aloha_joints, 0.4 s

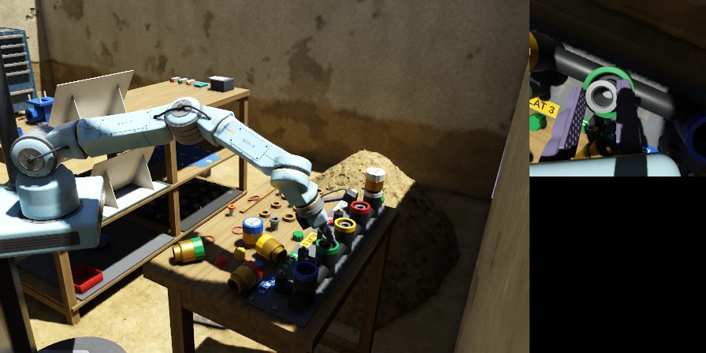R joints 11 74 -60 55 -77 -65 -39, 739 -385 119, 52 -12 -85, -21 -98 1, 30. Torso joints 582. Base. Camera 341 -1201 674, 25 88 -41, 97 -26 3
[0.194, 1.286, -1.041, 0.960, -1.340, -1.136, -0.687, 0.42, 0.582, 0.000, 0.000, 0.000]

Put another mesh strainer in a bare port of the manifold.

[0.190, 1.298, -1.035, 0.972, -1.330, -1.118, -0.711, 0.36, 0.582, 0.000, 0.000, 0.000]
